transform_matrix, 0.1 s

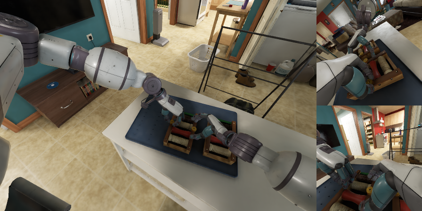R 587 -14 857, -1 68 -74, 99 11 9, 82, tips 25 8 154, 33 110 155, 10 110 154. L 585 111 858, 1 1 -100, -11 99 1, 13, tips 22 -43 153, 35 -76 154, 8 -76 154. Camera 170 28 1472, 61 23 -76, 36 -93 0
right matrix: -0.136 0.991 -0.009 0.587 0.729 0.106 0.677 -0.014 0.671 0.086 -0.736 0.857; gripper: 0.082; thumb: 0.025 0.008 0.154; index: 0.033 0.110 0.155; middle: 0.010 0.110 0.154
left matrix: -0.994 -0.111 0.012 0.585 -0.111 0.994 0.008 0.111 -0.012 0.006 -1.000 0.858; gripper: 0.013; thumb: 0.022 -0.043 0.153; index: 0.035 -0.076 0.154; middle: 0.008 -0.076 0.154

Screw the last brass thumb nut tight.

right matrix: -0.134 0.991 -0.011 0.587 0.731 0.106 0.674 -0.014 0.669 0.083 -0.738 0.853; thumb: 0.021 0.007 0.153; index: 0.033 0.109 0.155; middle: 0.009 0.109 0.154
left matrix: -0.981 0.193 0.005 0.587 0.193 0.981 0.002 0.111 -0.004 0.003 -1.000 0.858; gripper: 0.000; thumb: 0.022 -0.063 0.146; index: 0.032 -0.065 0.151; middle: 0.008 -0.067 0.150
